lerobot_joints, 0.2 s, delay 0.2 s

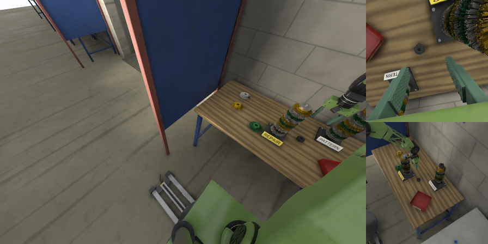R joints 5 38 100 0 42 -1, 859 -64 233, 0 0 -100, 5 100 0, 68. Torso joints 629. Base. Camera -5 244 801, 44 40 -81, 67 -74 0
{"j1.pos": 4.6, "j2.pos": 37.8, "j3.pos": 100.3, "j4.pos": -0.2, "j5.pos": 41.9, "j6.pos": -1.3, "grip.pos": 65, "t1.pos": 629.2, "forward.pos": 0.0, "left.pos": 0.0, "turn_left.pos": 0.0}

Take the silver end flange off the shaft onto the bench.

{"j1.pos": 3.1, "j2.pos": 32.2, "j3.pos": 97.4, "j4.pos": -0.2, "j5.pos": 50.3, "j6.pos": -2.2, "grip.pos": 65, "t1.pos": 629.2, "forward.pos": -0.1, "left.pos": -0.2, "turn_left.pos": 0.0}
